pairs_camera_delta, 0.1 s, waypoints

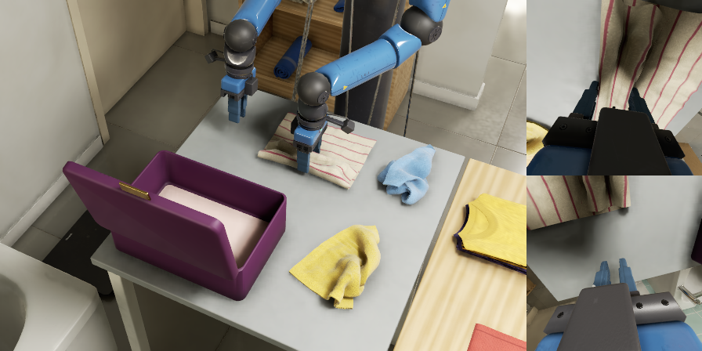R -66 -155 1702, -6 76 65, -44 56 -70, 20. L 113 -42 1660, 0 68 74, 45 -66 60, 56. Base. Camera 1225, 0 -67 -74

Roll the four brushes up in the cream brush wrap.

R: position x=+1 y=+0 z=+0 | L: position x=+0 y=+0 z=+0 rotation rx=+0.1 ry=-0.1 rz=+0.0 grip=-2 | base forward=-1 left=+0 turn_left=+0.0
